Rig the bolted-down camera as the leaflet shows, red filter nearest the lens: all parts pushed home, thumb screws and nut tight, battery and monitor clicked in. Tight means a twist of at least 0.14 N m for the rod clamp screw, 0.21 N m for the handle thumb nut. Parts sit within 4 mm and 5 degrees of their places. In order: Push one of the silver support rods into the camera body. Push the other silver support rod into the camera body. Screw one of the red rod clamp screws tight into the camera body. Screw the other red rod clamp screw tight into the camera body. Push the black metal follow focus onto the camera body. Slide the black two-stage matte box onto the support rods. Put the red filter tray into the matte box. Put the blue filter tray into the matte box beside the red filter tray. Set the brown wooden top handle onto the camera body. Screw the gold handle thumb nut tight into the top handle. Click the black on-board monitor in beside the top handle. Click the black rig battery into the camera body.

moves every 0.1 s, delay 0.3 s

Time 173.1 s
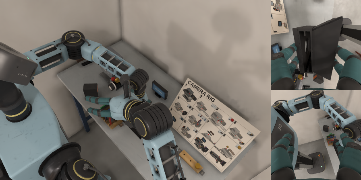C552 R480633342448554566584521549112t519434631i519566631m481566631r481434631e522661259 L502708380500600500424500435075t519542630i519451631m481451631r481543631e436643418

B510509500
B520520501
B530529501
B538536501
B542540502
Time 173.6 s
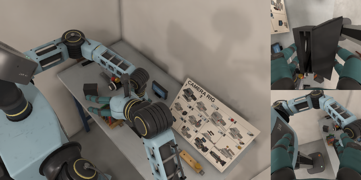C552 R480632344448553566584521549112t519434631i519566631m481566631r481434631e523661261 L502708382500600501424501435075t519542630i519451631m481451631r481543631e436643420

L500499502 B543541502
B541538501
B536534501
B528527501
B518517501
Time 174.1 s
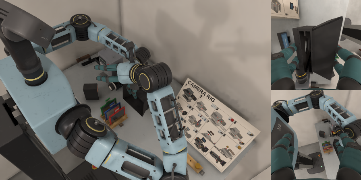C552 R483633377447554566584522550112t519434631i519566631m481566631r481434631e526661289 L505709415500600499425500434075t519542630i519451631m481451631r481543631e438643448

B508507500
hold
hold
hold
hold
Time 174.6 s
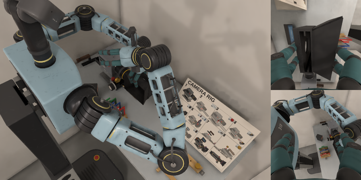C552 R484633392447554565584522550112t519434631i519566631m481566631r481434631e527661307 L506708429500600500425500434075t519542630i519451631m481451631r481543631e440643466

hold
hold
hold
hold
hold
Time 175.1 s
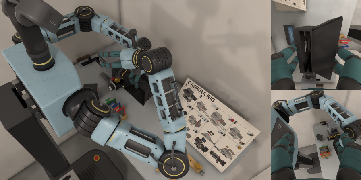C552 R485633390447554566584521550112t519434631i519566631m481566631r481434631e528661307 L506708428500600500425500434075t519542630i519451631m481451631r481543631e440643465

Li500551488m500551488r500456490
hold
hold
L500500501500493500500
L502501500500486500500
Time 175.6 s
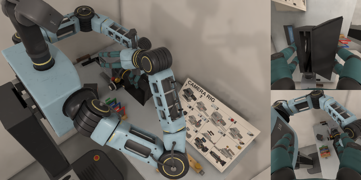C552 R485633390447554566584521550112t519434631i519566631m481566631r481434631e527661307 L506708427500600500425500434075t519542630i519451631m481451631r481543631e440643465

L505502499500477500500
L507503499500471499500
L509504499501466499500
L510505500501464499500
L510505500500463499500
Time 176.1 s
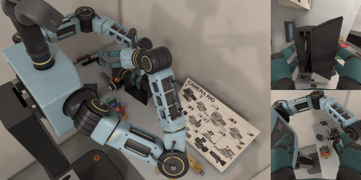C552 R485633390447554566584521550112t519434631i519566631m481566631r481434631e528661307 L508709428500600500437500422075t519542630i519451631m481451631r481543631e441644464

L510505500500463499500
L510505499500462499500
L510505499500462500500
L510505499500462500500
L510505500500463500500
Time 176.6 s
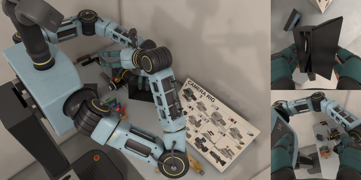C552 R485633390447554566584521550112t519434631i519566631m481566631r481434631e528661307 L513712428500600500486500401075t519542630i519451631m481451631r481543631e443645461

L509505500501463499500
L508507501501464499500
L505517504501468499500
L501527507500474499500
L496532508500483500500
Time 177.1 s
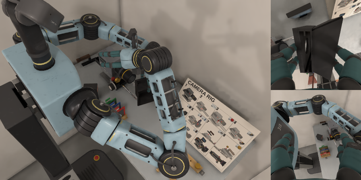C552 R485633390447554566584521550112t519434631i519566631m481566631r481434631e528661307 L518715427499600500540500408075t519542630i519451631m481451631r481543631e447647456

L493531508
L493520506
L495510503
hold
hold
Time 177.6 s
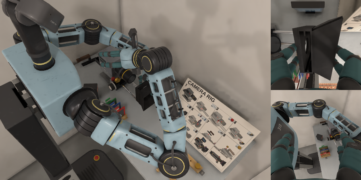C552 R485633390447554566584521550112t519434631i519566631m481566631r481434631e528661307 L518725430499600500565500424075t519542630i519451631m481451631r481543631e447653453

L498498500
hold
L497498501501500500500
L496499502502500502500
L495500503504500503500
L494500503
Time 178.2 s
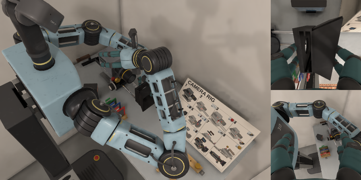C552 R485633390447554566584521550112t519434631i519566631m481566631r481434631e528661307 L518728431499600500565500424075t519542630i519451631m481451631r481543631e447654454

L495500503
L495499503
L495499504
L495498504
L495498504
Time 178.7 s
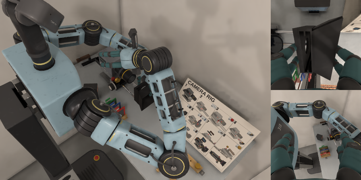C552 R485633390447554566584521550112t519434631i519566631m481566631r481434631e528661307 L516728432497600503565505424075t519542630i519451631m481451631r481543631e447654453

L495498503
L495499503
L495499503500500501500
L494498504
L493498505
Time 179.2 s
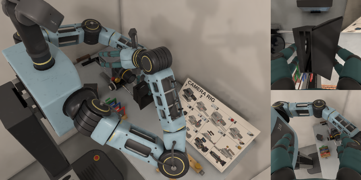C552 R485633390447554566584521550112t519434631i519566631m481566631r481434631e528661307 L515728433497600503565505424075t519542630i519451631m481451631r481543631e446654455

L493498506
L494498505
hold
hold
hold
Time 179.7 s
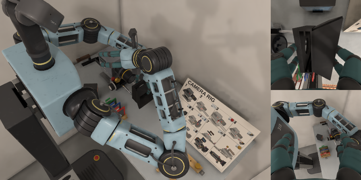C552 R485633390447554566584521550112t519434631i519566631m481566631r481434631e528661307 L513729435496600503565505424075t519542630i519451631m481451631r481543631e445653457

L493498506
L488498513
L483498519
L481498520
L481497520
